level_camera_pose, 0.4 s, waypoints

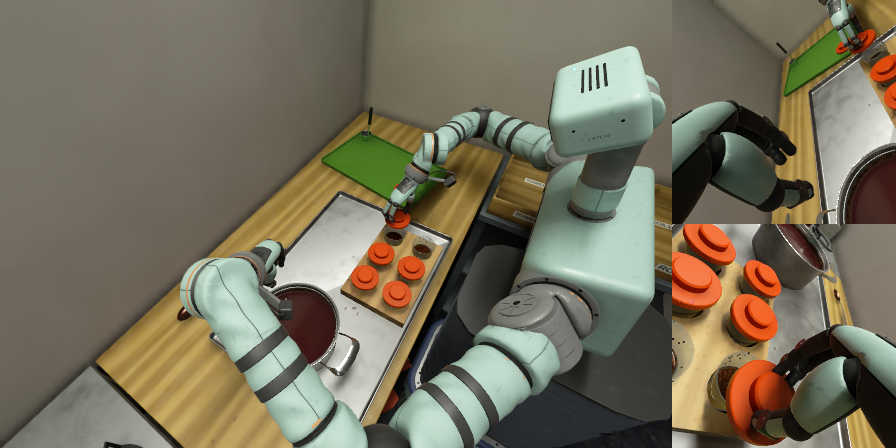R 162 664 600, 1 100 1, -85 1 -53, 33, tips 13 14 104, 18 60 105, 3 60 105. L -121 508 320, -1 98 18, -18 17 -97, 27, tips 12 -19 105, 17 -58 105, 4 -59 105. Base. Camera 772, -1 76 65, 100 2 0
R540666400501600501415501447033t500500500i500500500m500500500 L470627330499598518482517403027t500500500i500500500m500500500 B500500500

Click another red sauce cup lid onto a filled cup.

R539666394500600500415500448018t500513497i499492498m500494499 L470627330499598518482517403026i499500500
